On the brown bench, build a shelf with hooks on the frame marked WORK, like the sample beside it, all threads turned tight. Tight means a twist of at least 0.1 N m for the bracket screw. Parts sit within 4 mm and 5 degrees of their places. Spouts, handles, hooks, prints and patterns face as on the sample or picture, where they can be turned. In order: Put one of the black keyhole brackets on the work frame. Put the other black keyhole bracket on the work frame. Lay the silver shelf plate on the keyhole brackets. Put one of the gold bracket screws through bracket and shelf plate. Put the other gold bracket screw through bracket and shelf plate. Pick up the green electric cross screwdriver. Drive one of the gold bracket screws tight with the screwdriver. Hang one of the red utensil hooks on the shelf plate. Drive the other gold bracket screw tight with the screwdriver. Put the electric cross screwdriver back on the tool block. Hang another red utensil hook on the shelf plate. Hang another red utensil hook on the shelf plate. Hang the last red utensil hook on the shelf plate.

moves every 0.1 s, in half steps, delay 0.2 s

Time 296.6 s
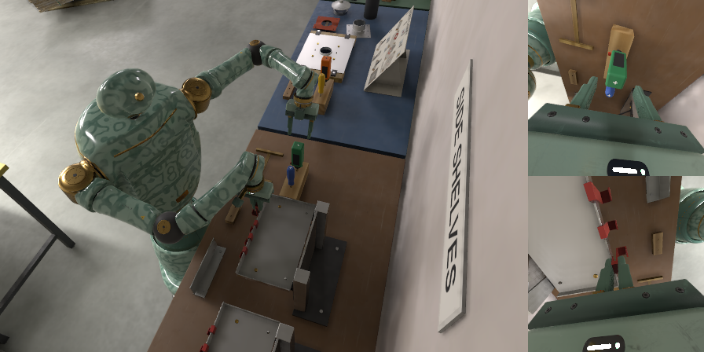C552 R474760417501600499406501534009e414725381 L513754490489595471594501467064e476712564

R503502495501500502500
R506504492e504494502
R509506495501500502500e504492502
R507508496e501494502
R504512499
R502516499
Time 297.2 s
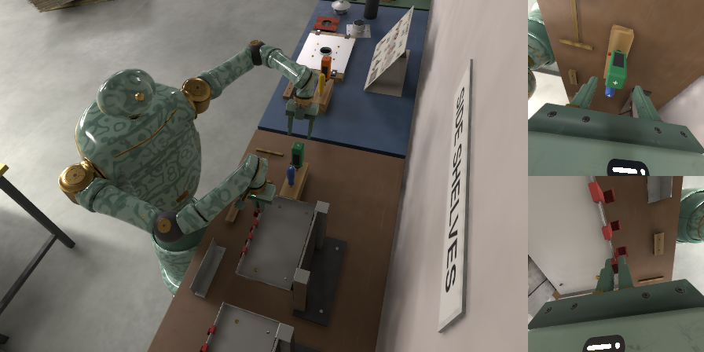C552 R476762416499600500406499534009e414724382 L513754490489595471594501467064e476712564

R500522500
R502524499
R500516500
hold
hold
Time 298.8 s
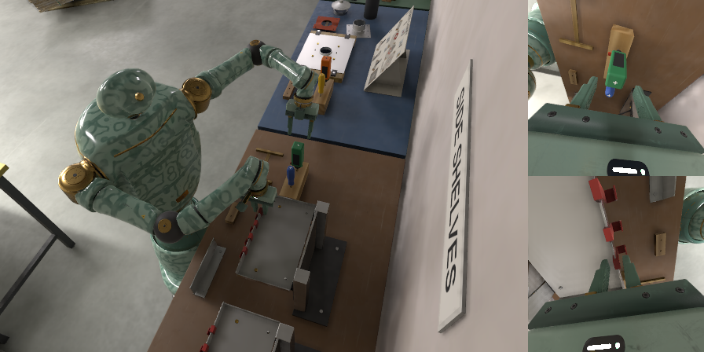C552 R474760415500600500406500534024e413722379 L513754490489595470594501467064e476712564

R425460495
R443472498
R466484500
R484494500
hold
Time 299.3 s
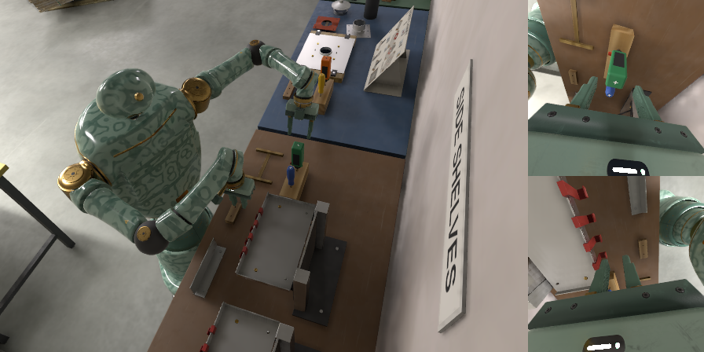C552 R458750414500600500406500534024e406713367 L513754490489595470594501467064e476712564

hold
hold
hold
hold
hold
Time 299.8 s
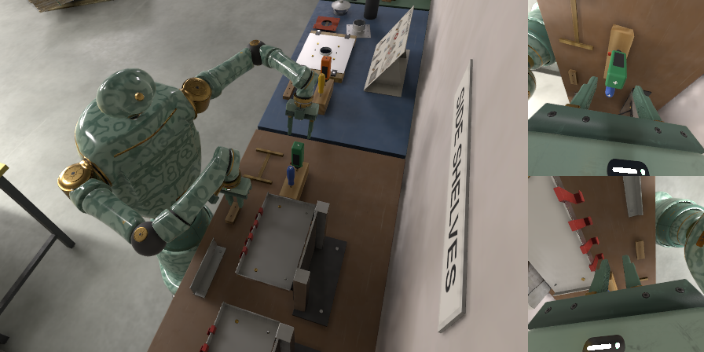C552 R457749414499600500406499534024e406713367 L513754490489595471594501467064e476712564

hold
hold
hold
hold
hold
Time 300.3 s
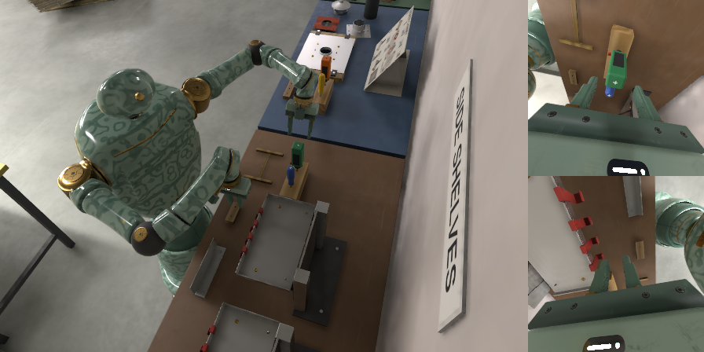C552 R457749414499600500406499534024e406713367 L513754490489595471594501467064e476712564

done
